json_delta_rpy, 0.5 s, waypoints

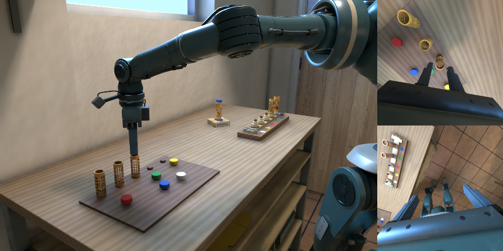R 399 -121 377, 0 0 -100, 0 -100 0, 110. L 76 725 100, 2 0 -100, 100 8 2, 36. Base. Camera -690 648 392, 95 -9 -29, -10 -100 0

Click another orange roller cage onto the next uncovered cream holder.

{"left": {"position": {"x": 1.3, "y": -0.1, "z": -45.4}}, "base": {"forward": -0.2, "left": 0.0, "turn_left": 0.0}}
